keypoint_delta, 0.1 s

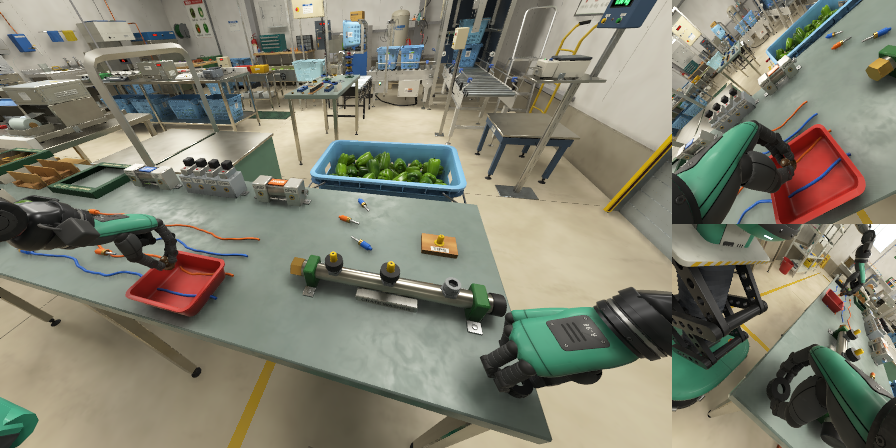R 238 388 97, 1 100 -1, -100 1 8, 29, tips 15 25 124, 24 69 125, 7 69 125, -10 43 56, -22 42 51. L -362 328 290, 0 100 -1, -26 -1 -96, 5, tips 15 -38 124, 24 -57 125, 7 -60 125, -10 -43 56, -22 -42 51. Base. Head 15 29. Camera 425, -4 65 76, 100 6 0

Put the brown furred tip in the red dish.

R500500500485500501515500499t502520494i499489497m500491497r500500500l500500500 L507527491502501506499500496t501487496i498506498m500508497r500500500l500500500 B500500500 E500500
